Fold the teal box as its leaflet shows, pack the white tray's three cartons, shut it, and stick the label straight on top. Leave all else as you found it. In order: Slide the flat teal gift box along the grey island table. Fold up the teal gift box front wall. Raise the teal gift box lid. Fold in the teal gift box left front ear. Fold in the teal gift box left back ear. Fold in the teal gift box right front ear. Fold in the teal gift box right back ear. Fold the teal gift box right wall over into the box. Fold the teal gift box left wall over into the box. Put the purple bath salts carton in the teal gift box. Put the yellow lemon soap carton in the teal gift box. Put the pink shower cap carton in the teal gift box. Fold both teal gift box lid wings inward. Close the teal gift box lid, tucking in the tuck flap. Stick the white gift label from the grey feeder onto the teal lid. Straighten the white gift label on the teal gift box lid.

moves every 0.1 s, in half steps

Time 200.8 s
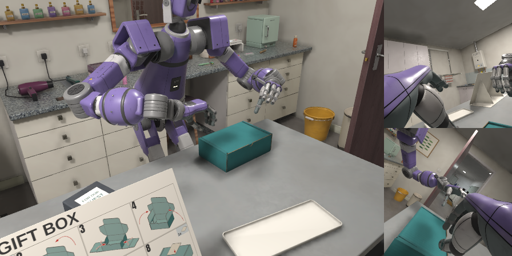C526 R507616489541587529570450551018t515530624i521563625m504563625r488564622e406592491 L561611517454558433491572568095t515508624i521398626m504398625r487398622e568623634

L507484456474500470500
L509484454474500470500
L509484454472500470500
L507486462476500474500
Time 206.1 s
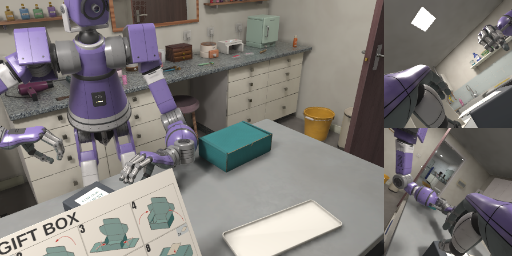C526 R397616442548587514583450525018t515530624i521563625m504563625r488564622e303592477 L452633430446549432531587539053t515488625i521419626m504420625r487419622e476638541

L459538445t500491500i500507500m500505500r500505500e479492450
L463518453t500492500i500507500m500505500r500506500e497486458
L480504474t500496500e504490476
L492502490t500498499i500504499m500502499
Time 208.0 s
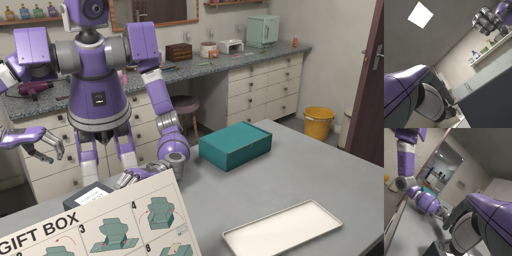C526 R397616442548587514583450525018t515530624i521563625m504563625r488564622e303592477 L445640419446550432531587539003t515462625i521443626m504444626r487446621e473636532

Lt500494500i500506500m500506500
Lt500497499i500502499m500501499r500503500
Lt500493497i500504498m500502498
Lt501488495i499507497m500503497
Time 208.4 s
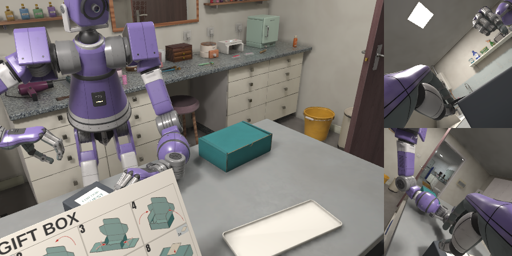C526 R397616442548587514583450525018t515530624i521563625m504563625r488564622e303592477 L444640419446550432531587539000t515458624i521444626m504445625r487450622e473636532

Lt501486495i499509497m500505498
Lt501488495i499509496
Lt501489496i499510496r500501500
Lm500506497
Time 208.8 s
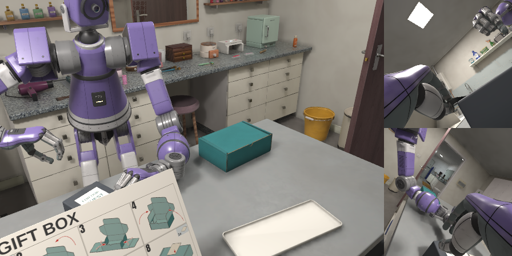C526 R397616442548587514583450525018t515530624i521563625m504563625r488564622e303592477 L444640419446550432531587539000t515456623i521445625m504445626r487450622e473636532

hold
hold
hold
L502500502
L500492502
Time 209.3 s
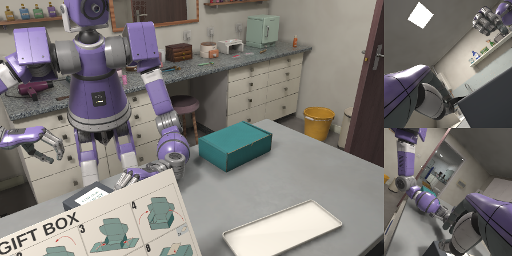C526 R397616442548587514583450525018t515530624i521563625m504563625r488564622e303592477 L444640419446550432531587539000t515456624i520445625m503445625r487451622e473636532

L500482502
L498468504
L496458506
L494458508
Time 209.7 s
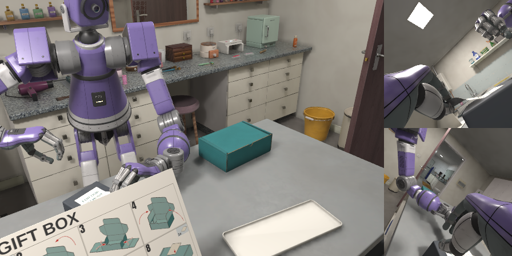C526 R397616442548587514583450525018t515530624i521563625m504563625r488564622e303592477 L444635420446550432531587539000t515456624i520446625m503446625r487451622e475635533

L492458510
L488460510
L484458510
L488452510
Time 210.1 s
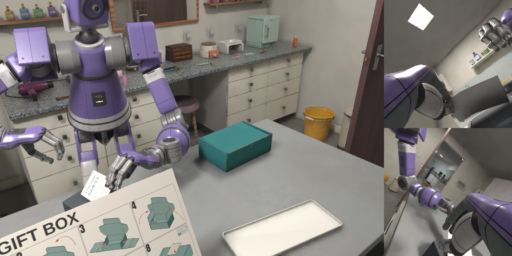C526 R397616442548587514583450525018t515530624i521563625m504563625r488564622e303592477 L442628422446550432531587539000t515456624i520446625m503446625r487451622e478635535

L494442510
L496440512
L496440512e542476497
L496450508e536478494
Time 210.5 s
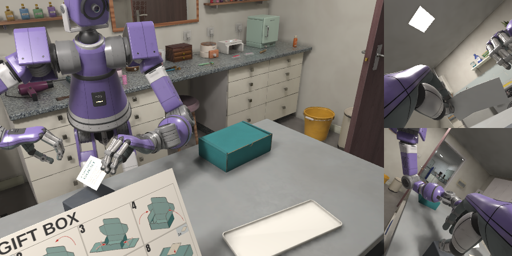C526 R397616442548587514583450525018t515530624i521563625m504563625r488564622e303592477 L440614424446550432531587539000t515456624i520446625m503446625r487451622e486631535

L498462506e524484494
L498480504
L500492502
hold
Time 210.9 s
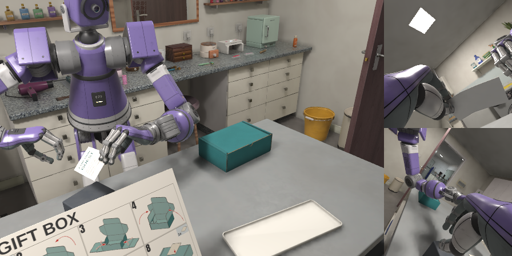C526 R397616442548587514583450525018t515530624i521563625m504563625r488564622e303592477 L440609425446550432531587539000t515456624i520446625m503446625r487451622e489629534

hold
hold
B500503502
B500507504
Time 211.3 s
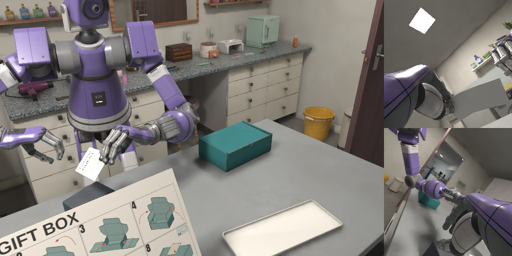C526 R397616442548587515583450525018t515530624i521563625m504563625r488564622e303592477 L440609425446550432531587539000t515456624i520446625m503446625r487451622e489629534

L502500500 B500511507
B499516510
B499520514
B499524516
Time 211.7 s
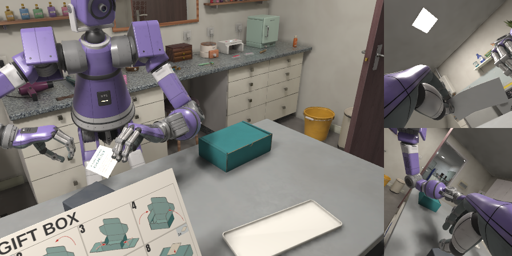C526 R406616445547587516582450528018t515530624i521563625m504563625r488564622e311592477 L449609429448550430530587540000t515456624i520446625m503446625r487451622e495629539

Lt500490496 B499528518
B499532520
B499534523
B499536524
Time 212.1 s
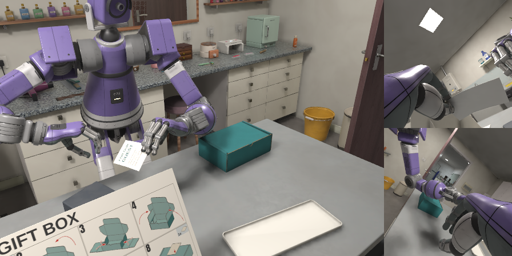C526 R424616450546587519580450532018t515530624i521563625m504563625r488564622e327592477 L469609437452550427527587541000t515457624i520446625m503446625r487451622e508629550

B498537524
B498539525
B498540526
B499540526
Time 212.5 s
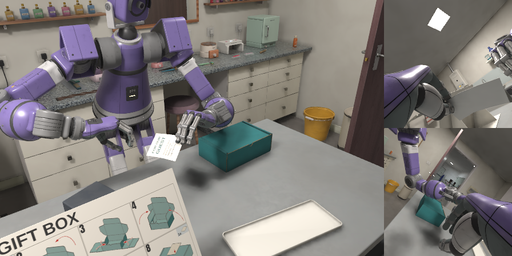C526 R447616459545587522578450538018t515530624i521563625m504563625r488564622e348592478 L492609449458550424524587543000t515457624i520446625m503446625r487451622e523629564

B499538526
B498537525
B498536524
B499533521
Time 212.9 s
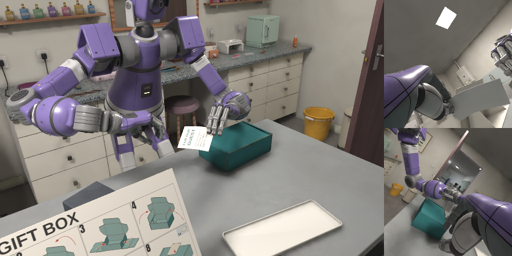C526 R468616469543587525575450544018t515530624i521563625m504563625r488564622e368592481 L514609462463550421521587545000t515457624i520446625m503446625r487451622e536629579

B499530520
B499527518
B499523516
B499519512
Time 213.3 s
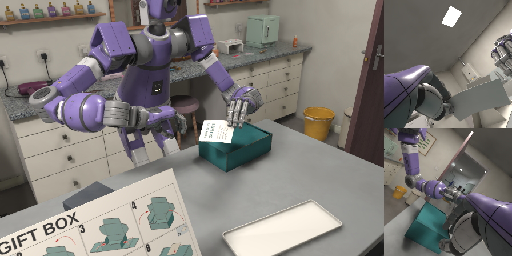C526 R483616477542587527573450548018t515530624i521563625m504563625r488564622e383592484 L530609473468550419519587546000t515457624i520446625m503446625r487451622e546629591

B500515509
B500510507
B500505504
hold
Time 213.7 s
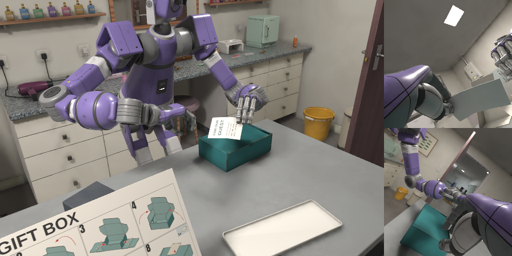C526 R489616481541587528572450549018t515530624i521563625m504563625r488564622e389592485 L536609477469550419518587546000t515457624i520446625m503446625r487451622e549629596

hold
hold
hold
hold
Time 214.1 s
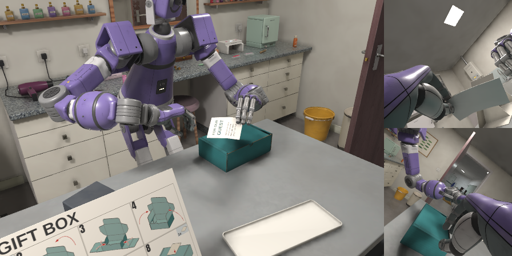C526 R489616481541587528571450549018t515530624i521563625m504563625r488564622e389592485 L535609477469550419518587546000t515457624i520446625m503446625r487451622e549629596

R518504514t500505500i500496500m500496500r500496500 L508506516500508500500
R538508529 L518514532500518500500
R559512545500498502500t500501500i500499500m500501500 L529522550500526500500t500491496m501506497
R573514553498498502500t501507498i500496499m500499500 L535526560500532500500
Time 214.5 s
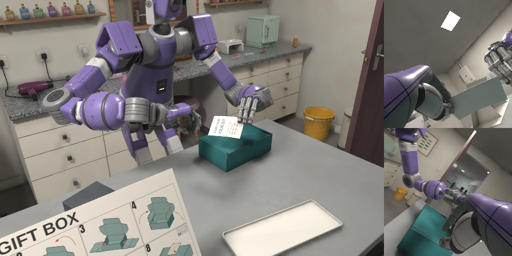C526 R496618486540587528572451549011t515534624i521560625m504560625r488560622e393596484 L538612483461550423523587544000t515457624i520446625m503446625r487451622e549629598

R581516559t500501500i500499500 L539528569500536500500
R579518559498500502500t500505499i500497500e560524487 L539528569500538500500
R579518561t501511496i500494498m500497499e566522487 L539530569502538500500
R577516557498498500500t500498500i500501500m500499500e568520489 L537532567502538500500
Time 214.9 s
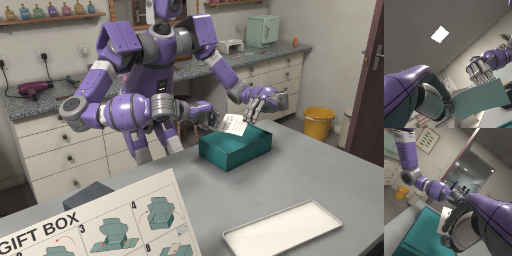C526 R512622498539588528572452551002t516540623i521556625m504559625r488560622e406601481 L545618498442550435533587537000t514457623i520447625m504446625r487451622e552627600

R567514551t499495502 L531546558500532500500
R548508535500500500500m500501501 L523556542500524500500
R526506520 L510554524502516500500
R508502506500500500500t500499500 L504540510
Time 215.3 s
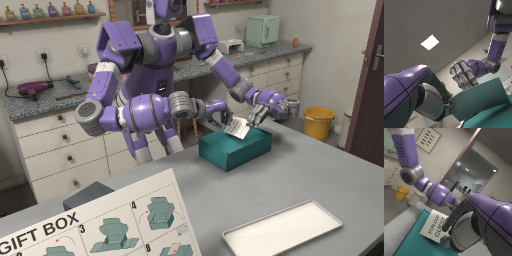C526 R523624507538588528572453551009t515535625i521559625m504559625r488560622e416604481 L550628508431549447539587530000t514457623i520447625m504446625r487451622e554625598

L504528502
L506524504
L508522504
L506520504
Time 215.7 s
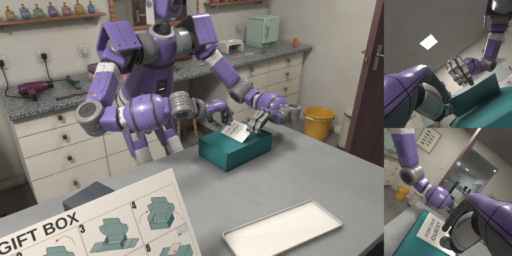C526 R523624507538588528572453551009t515535624i521559625m504559625r488560622e416604481 L551633509431550447539587530000t514457623i520447625m504446625r487451622e554625597

L504512502
R500500500
hold
hold
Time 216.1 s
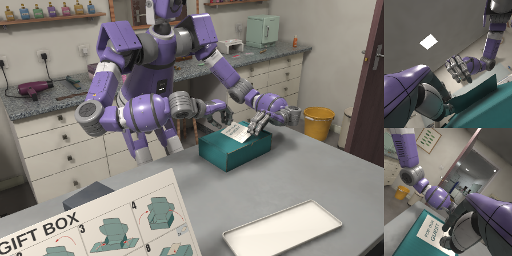C526 R523624507538588528572453551009t515535624i521559625m504559625r488560622e416604481 L551635509431550447539587531000t514457623i520447625m504446625r487451622e554626597

R510504508496500508500
R522510518492498518500
R534514530488496526500
R539518539486496532500
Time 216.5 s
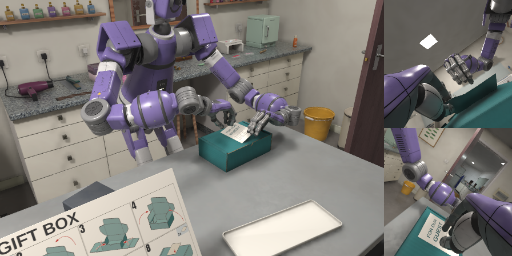C526 R526626510528593523575463555009t515535624i521559625m504559625r488560622e424602479 L551635509431550447540587531000t514457623i520447625m504446625r487451622e554625597

R541520541486496534500
R541520539486496534500
R534526532488496528500
R524530522490496518500
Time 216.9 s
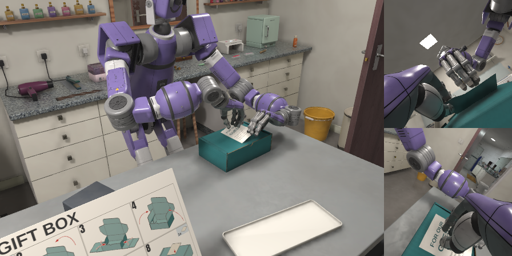C526 R534631518505599514579487560009t515535624i521559625m504559625r488560622e442598478 L551635509431550447540587531000t514457623i520447625m504446625r487451622e554625597

R510528510496498508500
R502520504
R500518500
R500516500
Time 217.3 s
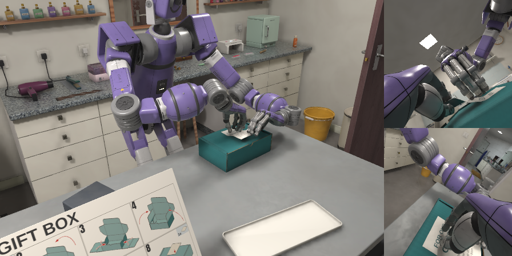C526 R535635519502599512579491560009t515535624i521559625m504559625r488560622e445600480 L551635509431550447540587531000t514458623i520447625m504446625r487451622e554625597

R500518500 Lt501490497i500507497
R498518500
R498516500
hold
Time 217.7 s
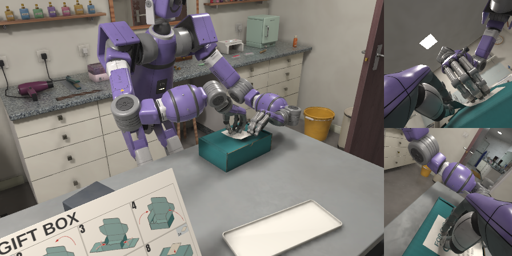C526 R535637519502599512579491560009t515535624i521559625m504559625r488560622e445600480 L551635509431550447540587531000t514459624i521449624m504446625r487451622e554625597

Lt502488496i500504498
Rr499499500
L500498500t502491497i500503499m501504498
Rt500499501 L500496498t501497499i500501499m500502499
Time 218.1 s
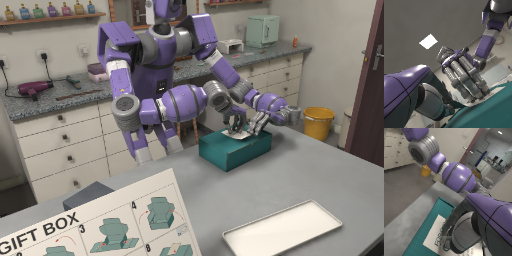C526 R535637519502599512579491560009t515535624i521559625m504559625r487559622e445600480 L551635509431550447540587531000t514459624i521449624m504446625r487451622e554625597

L498494498t500501500i499500500m499500500r500499500
Rm500499500 L496492496t500501500i500499500m500499500r500498500
L498492496t500502500i500498500m500498500r500497500
Rr501500500 L500494498t500502500i500497500m500497500r500497500
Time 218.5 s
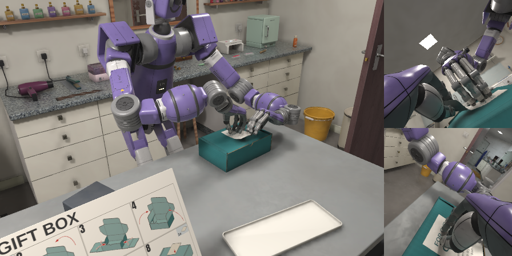C526 R535637519502599512579491560008t515536624i521559625m504559625r487559622e445600480 L550633509431550447540587531001t514462625i521447624m504444625r487449622e554626597

Lt500506499i500494500m500494500r500493500
Rt500498500r501501500 Lt500507499i500493501r500491500
Rr500501500 Lt500507499i500494501r500491500
Rt499497501 Lt501505500m500498500
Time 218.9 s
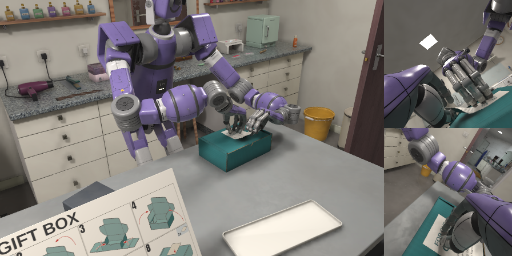C526 R535637519502599512579491560008t515536624i521559625m504558625r488559622e445600480 L550633509431550447540587531015t514469624i521440625m504439625r487440621e554626597

Lt501503500
Rm500501500 Li500499500
Rt499496501 L502502498
L506504496t501501501
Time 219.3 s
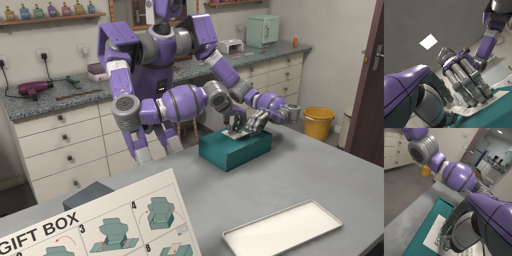C526 R535637519502599512579491560008t515536624i521559625m504559625r488560622e445600480 L550633509431550447539587531018t515471624i521438625m504438625r487437622e554626597

L512504496
Rt499496501 L518502494t501500501
Rt499495501 L526500490t499499500
L532498488
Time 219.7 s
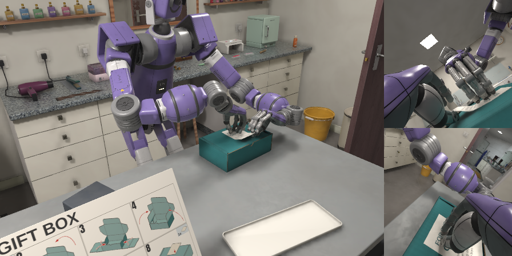C526 R535637519502599512579491560007t515537624i521559625m504559625r488560622e445600480 L553633507431550447539587531019t517471625i521438625m504438625r487437622e555624594

Rt500494502 L540492497500494498500t498498500
Rt500494502 L546476523500482500500e515494544
Rt499493502 L553462553500472500500
L553460573500470500500
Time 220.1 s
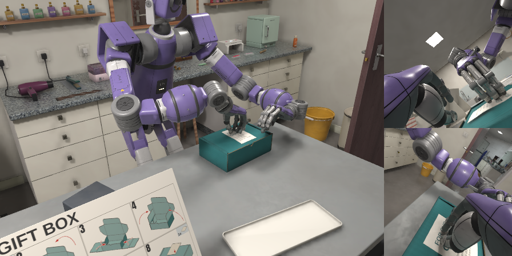C526 R535637519502599512579491560007t515537624i521559625m504559625r488560622e445600480 L563629512438550440536586535017t515469625i521438625m504437625r487437622e558622601

Rt499492502 L549462579500472500500
L545464581500476500500
Rt500492502 L541468579500478500500
L533476564498484500500e497488570
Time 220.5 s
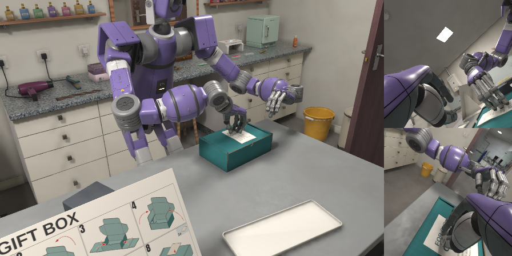C526 R535637519502599512579491560008t515536624i521559625m504559625r488560622e445600480 L573621528450551430530586541017t515469625i521438625m504437625r487437622e557622622

L523484542498490502500
Rt500491502 L512492518500494502500
hold
Rt500491502
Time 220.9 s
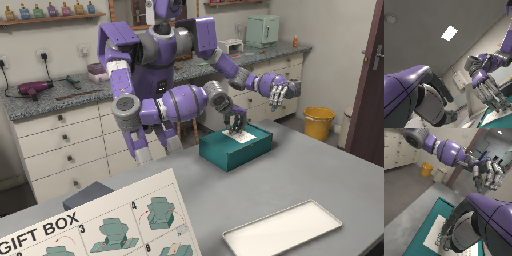C526 R535637519502599512579491560008t515536624i521559625m504559625r488560622e445600480 L576619534454550427527587542017t515469625i521438625m504437625r487437622e556621628

hold
hold
Rt500490502
L502502498
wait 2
Rt500490502
hold
R496514502500500502500t500487502i500502500m500502500r500502500
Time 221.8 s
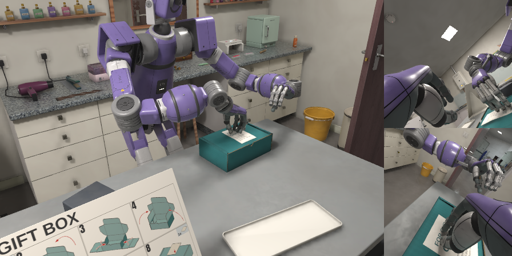C526 R535637519502599512579491560008t515536624i521559625m504559625r488560622e445600480 L576619533454550427527587542017t515469625i521438625m504437625r487437622e556621628

R494502518494500508500t501480501i500508500m500508500r500507500
R490486536488498516500t501472501i500513500m500513500r500510500e528472496
R490482534490498514500t502473499i500512500m500512500r500511500
Rt500493499r500508500
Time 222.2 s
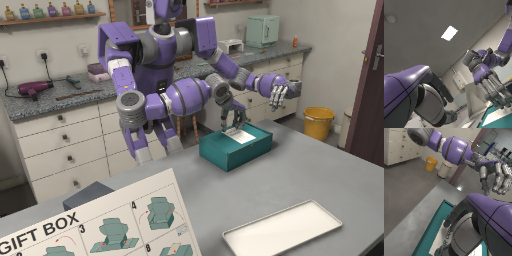C526 R533634524494600506579501561045t516511625i521571625m504571625r488570622e450596480 L576619533454550427527587542017t515469625i521438625m504437625r487437622e556620628

Rt499507499
R500500500500500500500t499511500
R502506500t500508500
R502516502
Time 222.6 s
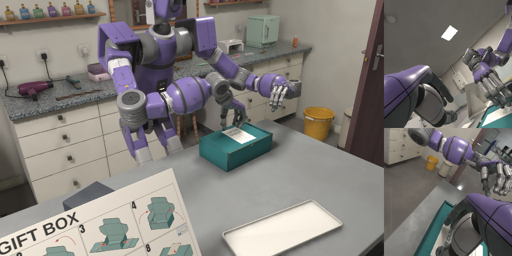C526 R533634524493600506579502561041t515518624i521574625m504574625r488574622e450596480 L576619533454550427527587542017t515469625i521438625m504437625r487437622e556620628

R500520500
R500516498
R504500492
R510484484
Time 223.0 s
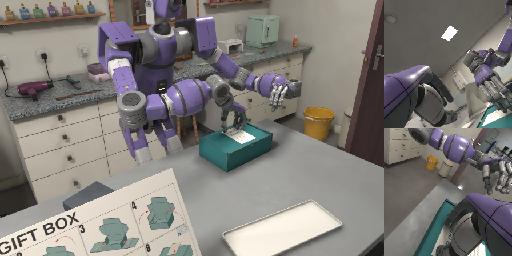C526 R534637524494600506579501561039t515519624i521574625m504574625r488574622e450597480 L576619533454550427527587542017t515469625i521438625m504437625r487437622e556620628

R520482470
R529490462
R522506470
R512516486
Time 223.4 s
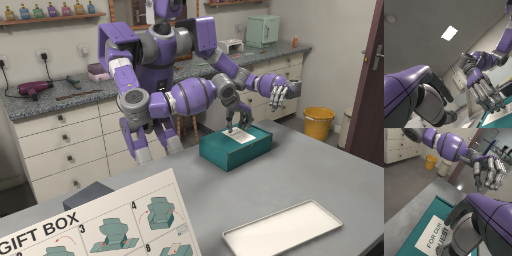C526 R538635518493600506579502561039t515519624i521574625m504574625r488574622e453595480 L576619533454550427527587542017t515469625i521438625m504437625r487437622e556620628

R502522496
R500516500
R504498492
R510482482
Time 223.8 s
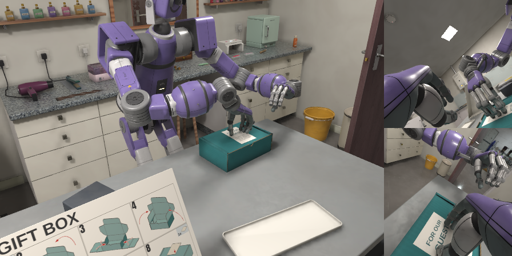C526 R539637517494600506579501561039t515519624i521574625m504573625r488574622e453596481 L576619533454550427527587542017t515469625i521438625m504437625r487437622e556620628

R522480468
R531490460
R524508468
R512516486
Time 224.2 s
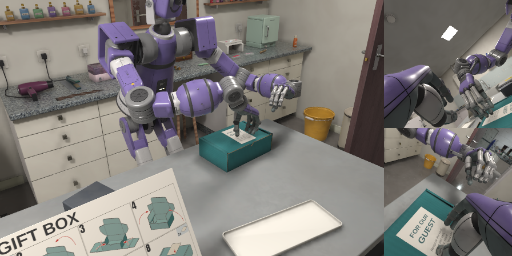C526 R544635510493600506579502561039t515519624i521574625m504574625r488574622e457594482 L576619533454550427527587542017t515469625i521438625m504437625r487437622e556620628

R502520498
R500518500
R500512500
hold
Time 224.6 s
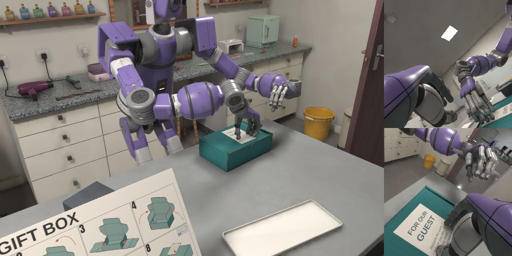C526 R545637510494600506579501561039t515519624i521573625m504573624r488574622e457596482 L576619533454550427527587542017t515469625i521438625m504437625r487437622e556620628

hold
R496488498t500495500i500506500m500507501r500506500e498488492 L500496500t500504499i500495500m500496500r500495500
R490466496502500500500t500488500i500514500m500515501r500511500e490480486 L500490500t500509499i500490500m500490500r500490500
R472444486506502490500t500484500i500517500m500518500r500515500 L500482500t500514500i500485500m500485500r500485500
R448438475510502482500t500483500i500516500m500517500r500517500 L500478500t500517500i500483500m500483500r500484500
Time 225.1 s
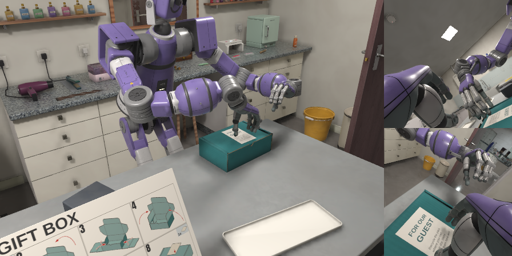C526 R542631509497600507579498561063t515509625i521586625m504587625r488585622e454593480 L576617533454550427527587542034t515478624i521428625m504428625r487427622e557620628

R432442467512504476500t500484500i500512501m500514500r500515500 L498476500t500518500i500483500m500483500r501485500
R427448463514504472500i500509500r500511500 L498476500t500518500i500483500m500483500r500483500
R425452463514502472500 L500476500t500518500i500483500m500483500r500484500
R427454463514502472500 L502478500r500487500
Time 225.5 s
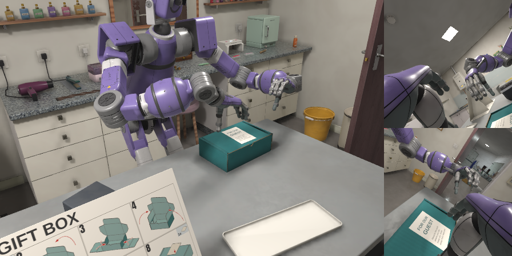C526 R528620502516597517578477558092t515493624i521600625m504600625r487601622e432595476 L576612533454550427527586542080t515500625i521405625m503406625r487406622e558619629

R425452463514504472500 L502482500
R427454463514504472500e398498511 L500486500
R438462469512502478500
R456472477510502484500 L500498500
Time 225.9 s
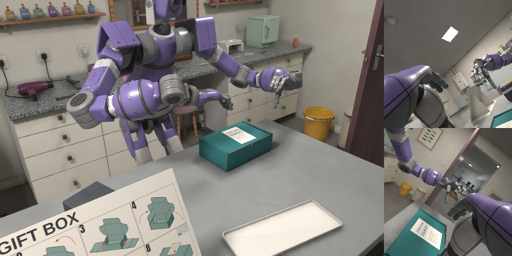C526 R514610495535590525573457553093t515493624i521600625m504600625r487601622e412595477 L576609533454550427527587542092t515507624i521400625m503400625r488399622e558618629

R476484488506500490500
hold
hold
hold
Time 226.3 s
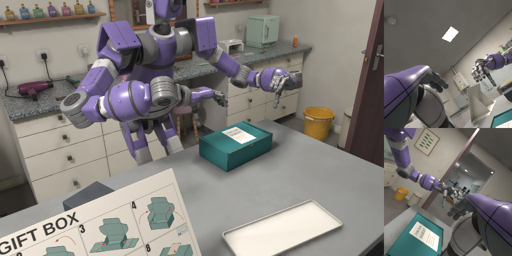C526 R511608493539588527571453552093t515493624i521600625m504600625r487601622e408596478 L576609533454550427527587542092t515507624i521400625m503400625r488399622e558618629

hold
hold
hold
hold
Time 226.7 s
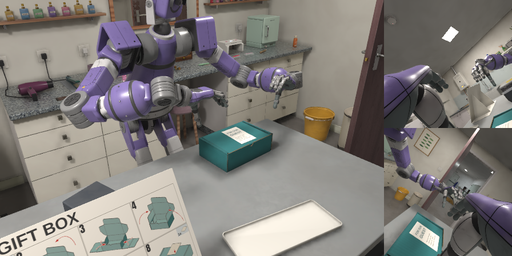C526 R512608493538588527571453552093t515493624i521600625m504600625r487601622e408596478 L576609533454550427527587542092t515507624i521400625m503400625r488399622e558618629

hold
hold
hold
hold
